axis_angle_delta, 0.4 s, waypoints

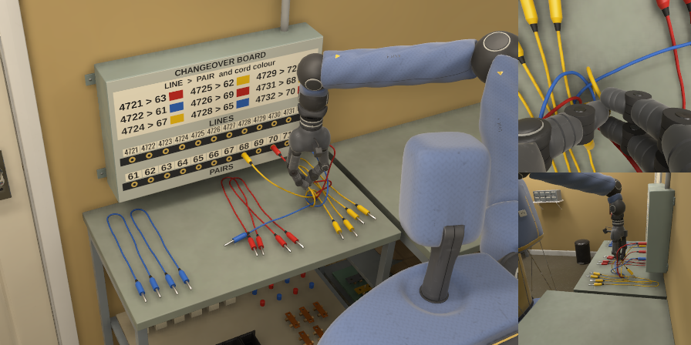R 837 -291 101, 0 0 -100, 32 95 0, 0, tips 0 -7 177, 15 5 178, -15 6 178. Base. Camera -484 616 1312, 69 -40 -60, -48 -88 3

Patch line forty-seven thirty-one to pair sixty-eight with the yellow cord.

position: -1.3 0.4 1.7; rotation: -0.35 -0.91 0.22 1.5; thumb: 0.0 1.5 -0.7; index: 0.0 -1.0 -0.5; middle: 0.0 -1.1 -0.5
base: 0.0 0.0 0.0
